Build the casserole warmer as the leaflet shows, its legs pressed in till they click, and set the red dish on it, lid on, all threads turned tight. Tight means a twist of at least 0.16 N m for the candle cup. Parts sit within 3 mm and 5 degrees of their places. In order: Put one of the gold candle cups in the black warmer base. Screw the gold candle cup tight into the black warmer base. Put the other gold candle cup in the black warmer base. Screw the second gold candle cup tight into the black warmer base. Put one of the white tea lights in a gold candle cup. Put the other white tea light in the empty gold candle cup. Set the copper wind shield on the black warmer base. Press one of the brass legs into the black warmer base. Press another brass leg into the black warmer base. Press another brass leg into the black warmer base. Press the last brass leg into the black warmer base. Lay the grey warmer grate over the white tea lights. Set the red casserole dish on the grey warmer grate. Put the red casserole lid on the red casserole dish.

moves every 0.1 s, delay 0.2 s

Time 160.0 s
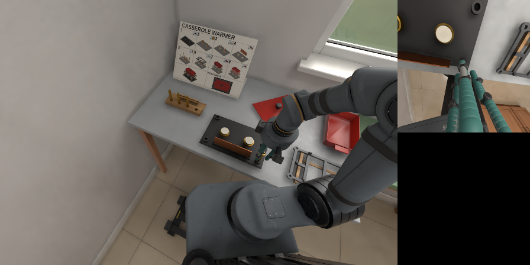C558 R563659322500600500587500550031e573540285 E496558

R500470500
R499472501
R497479504
R487486513499501500500
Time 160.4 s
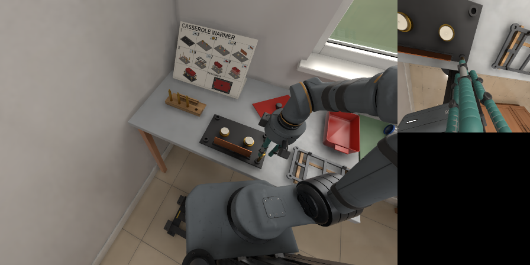C558 R563648322500600501587500550031e576539277 E496558

R477491523499502500500
R469496531
R464499535500502500500
R462500537
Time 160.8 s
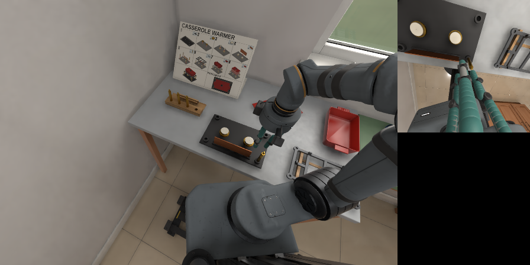C558 R554642331500600500588500548031e573539283 E496558

R462500537501502500500
R462500537e476511535
R462500537501501501500
R463500535501502501500
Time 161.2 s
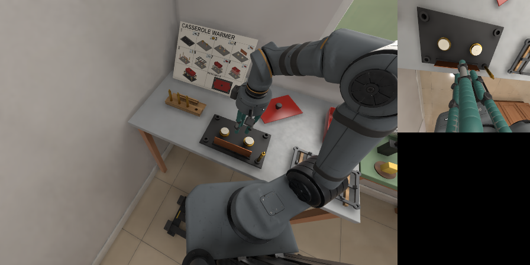C558 R539642345501600499589500546031e566541297 E496558

R463500537
R462501538501501501500
R462500537501502501500
R463501536501502500500
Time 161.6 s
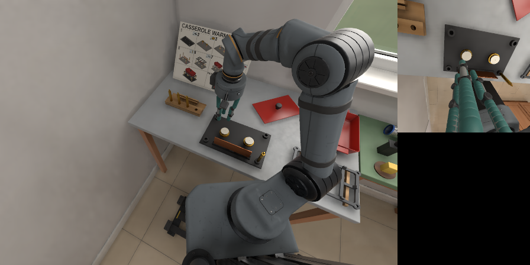C558 R520642363500600499590500543031e551548318 E496558

R463502537
R462503537501501501500
R462503537502502501500
R463504537502502500500
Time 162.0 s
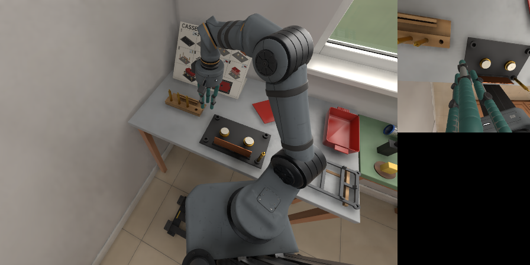C558 R506642377500600499591500542031e541554330 E496558

R464504536501502500500
R468504531
R475505525
R485506516
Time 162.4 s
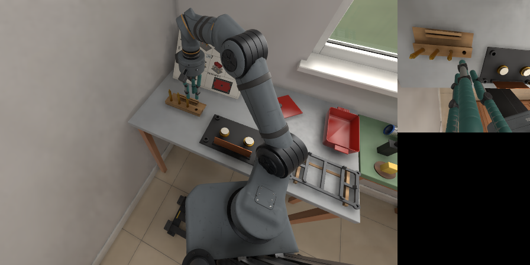C558 R488644394500600498592500539031e522565347 E496558

R493507508
R498504503
R500501501501501501500
hold
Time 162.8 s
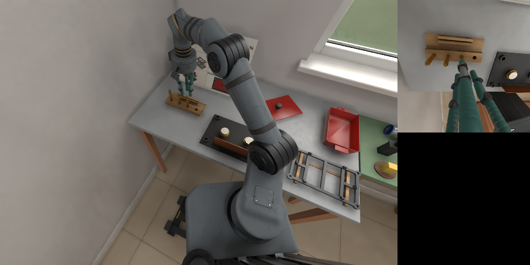C558 R484647399500600499592500539031e518569351 E496558

hold
R500507500
R500516500
R500525500500500499500e500513502
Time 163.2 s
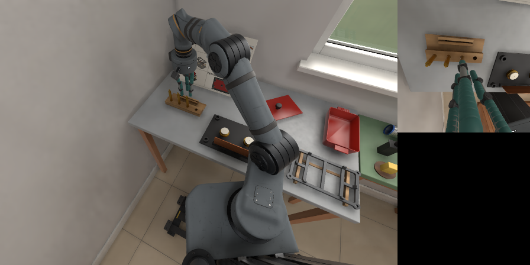C558 R484647399499600500593501538031e518569351 E496558

R500529500e500515502
R500524500501499500500e500512502
R500515500501499500469
R500507500
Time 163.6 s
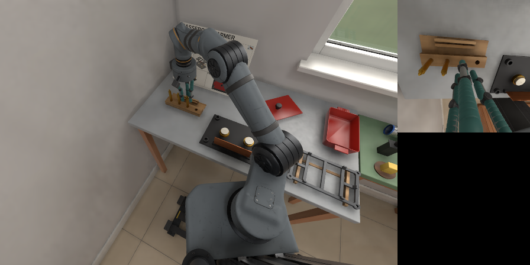C558 R484659399501600500592499538031e518575352 E496558

hold
hold
hold
hold
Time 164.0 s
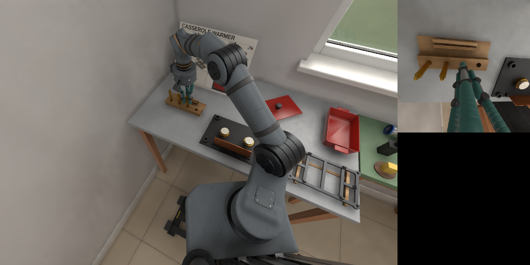C558 R484661399501600501592499539016e518576352 E496558

hold
hold
R500492500
R500484500
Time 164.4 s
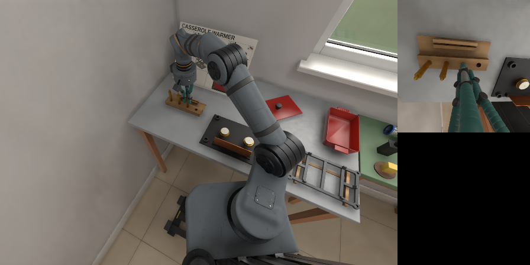C558 R484661399500600501592499539013e518576352 E496558

R501480499
R505481497500499500500
R518488492499497500500
R531494486499495500500
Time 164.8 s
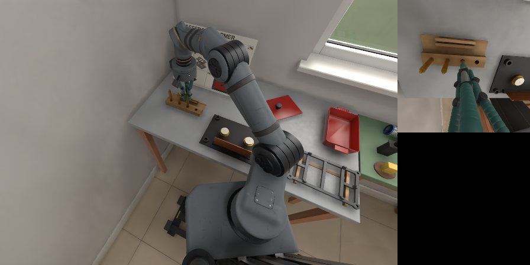C558 R484654398500600501592499539013e519571351 E496558

R542497480499493500500
R548499477500492500500
R549500476499493500500
R550499476499493500500
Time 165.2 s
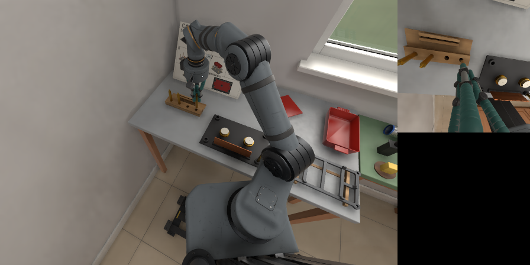C558 R501652391500600501588499548013e533564342 E496558

R550499476499492500500
R550499476499492500500
R549500476499493500500e532489476
R549500476499493499500e530493476
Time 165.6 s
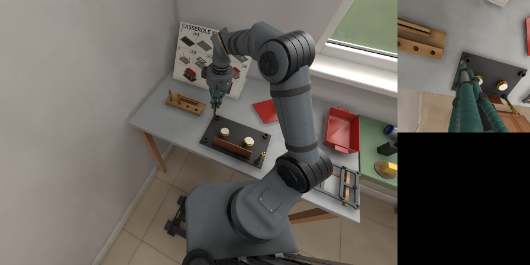C558 R523652380499600501581500558013e549556331 E496558

R549500476499492499500e528492477
R550499476499492500500
R550499477499492500500
R550500477499493500500
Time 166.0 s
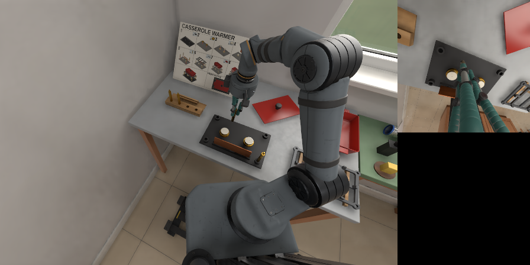C558 R545653370499600501574500568013e562552319 E496558

R549500477499493499500
R548500477499493499500
R542500480500494499500
R534501484500495500500
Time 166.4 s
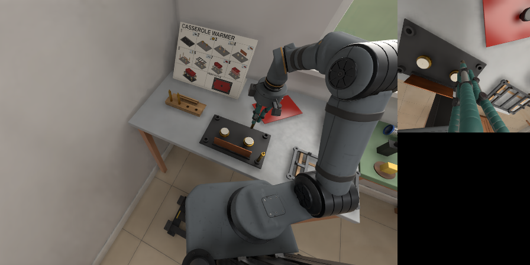C558 R567653360499600500566500576013e573548309 E496558

R522502489499496500500
R513503494499498499500
R505504498
R501503500
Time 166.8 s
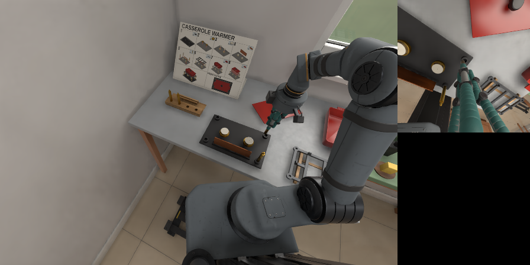C558 R577653355499600500561501579013e577548305 E496558

hold
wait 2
R500501500
R501503500
R502505500
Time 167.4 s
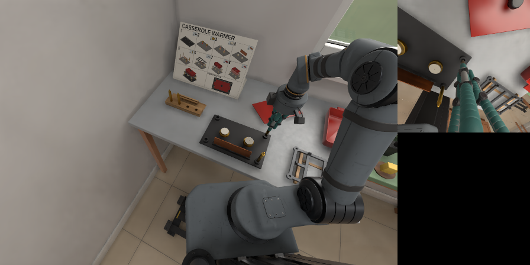C558 R578655354500600500561500579013e578548305 E496558

R501505500
R500505500501500500500
R500505500
R500505500
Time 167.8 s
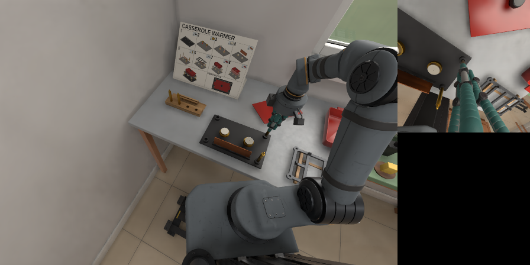C558 R579657354500600500561500579013e578549306 E496558

R500505500
R500505500
R500505500
R500506500
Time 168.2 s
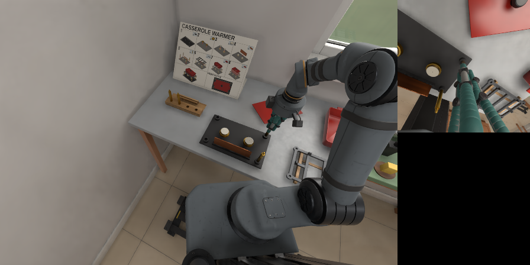C558 R579659354500600500561500579013e578549307 E496558

R500505499
R500507500
R500508500
R500509500
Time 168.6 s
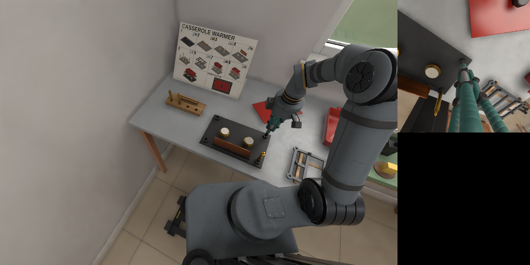C558 R579660355500600501561499579013e578550308 E496558

R500510500
R500500501
hold
hold
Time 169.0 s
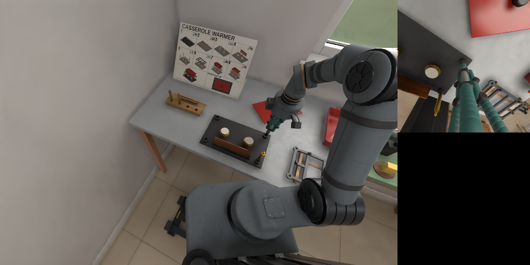C558 R579661355500600501561499579013e578550309 E496558

hold
hold
hold
R500500500
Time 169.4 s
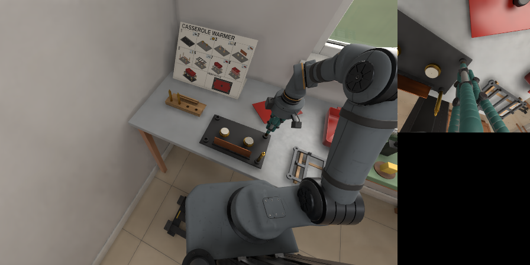C558 R579661354500600500561500579013e578550308 E496558

R500499500
hold
hold
R500499500500500500518
R500498500
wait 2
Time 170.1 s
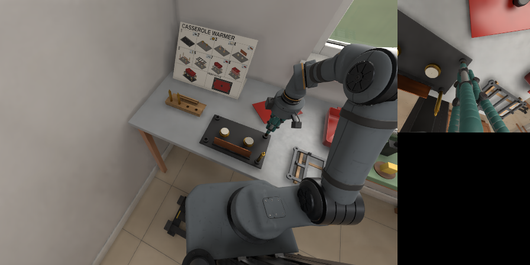C558 R579660354500600500561500579016e578550308 E496558

hold
hold
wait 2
R500493500
R500484500
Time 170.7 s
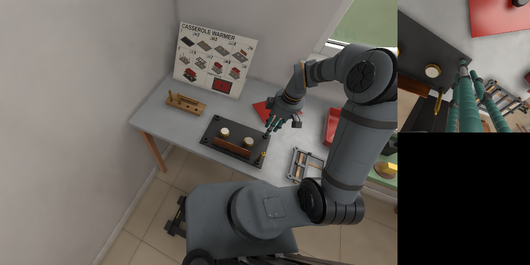C558 R579660354500600500561500579031e578549308 E496558

R500474500
R500469500
R497472501500501500500
R493479504499502500500
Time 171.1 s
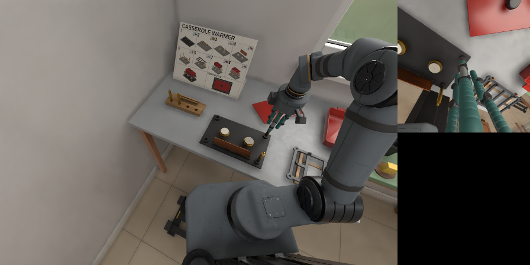C558 R579650354500600501561499579031e578546303 E496558

R480487510499504500500
R466493516499506500500
R456497521500506500500
R451499523500506500500
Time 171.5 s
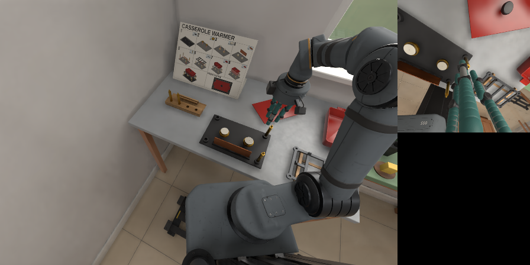C558 R570643358500600500566500576031e574545304 E496558

R450500523500507500500
R450500523500507500500
R450500523500507501500
R450500523500506501500
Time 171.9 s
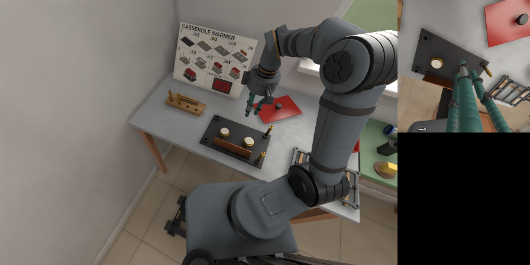C558 R551643367501600500572500569031e567546313 E496558

R450500523501506501500e473514525
R451500523501507500500
R451500523501506500500
R450501524501506501500
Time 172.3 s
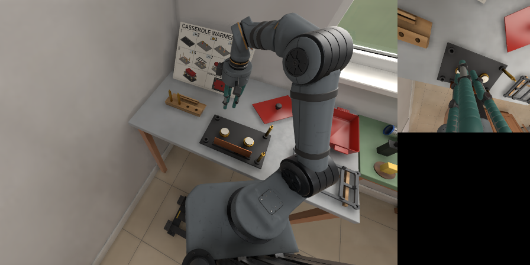C558 R526643378500600499580500560031e551553328 E496558

R450502524501507501500
R451502523501507501500
R450502523501506500500
R451503524501506500500
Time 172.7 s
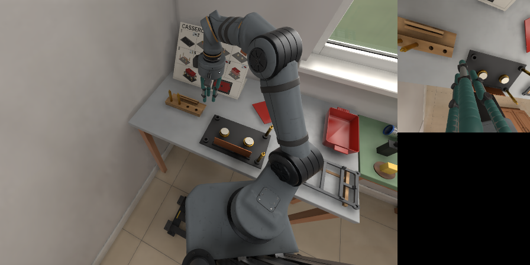C558 R507643387500600499585501553031e540558337 E496558

R450504524501506500500
R452505523501506500500
R457505520501506501500
R466504516501505501500
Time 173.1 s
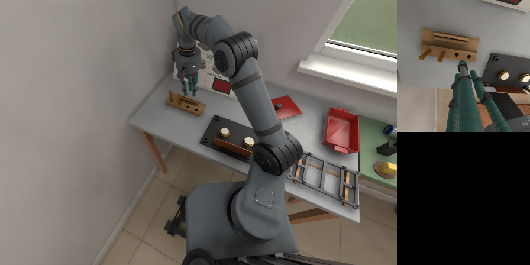C558 R482645399500600499590500543031e516569351 E496558

R480505511
R490507506501501500500
R497505503
hold
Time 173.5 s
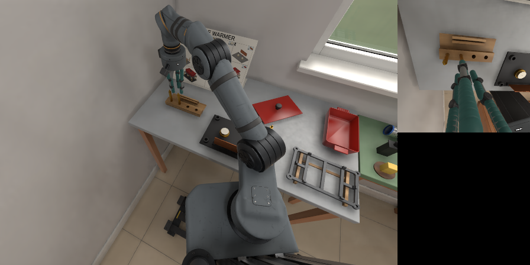C558 R472647403500600499592500539031e507575356 E496558

hold
hold
R500507500
R500516501e503510501
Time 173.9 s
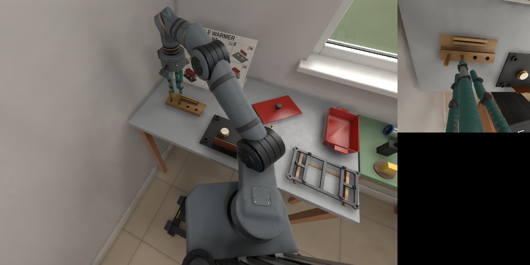C558 R472648404500600500592500539031e506575356 E496558

R501524501
R501528501501500500500
R500524500
R500515501
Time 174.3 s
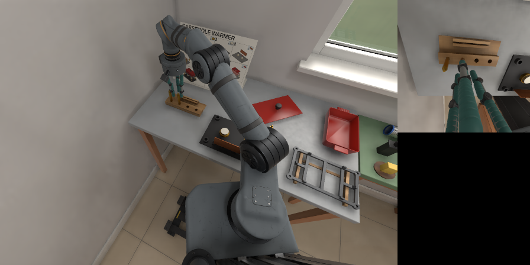C558 R472657404500600500592500539031e507580357 E496558

R500507501
hold
hold
R500499500500500500469
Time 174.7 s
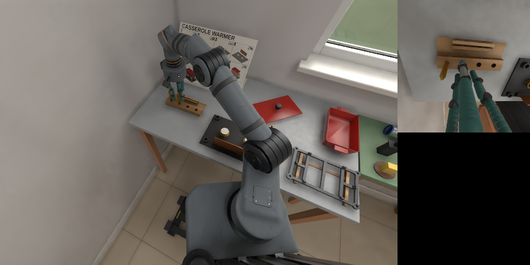C558 R472661404500600500592500539031e508582357 E496558

R500500500
R500501500
hold
hold
hold
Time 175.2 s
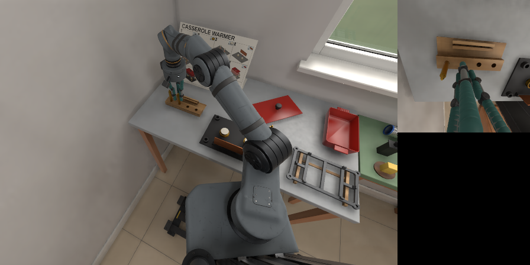C558 R472662404500600500592500539014e508582357 E496558

hold
hold
hold
hold
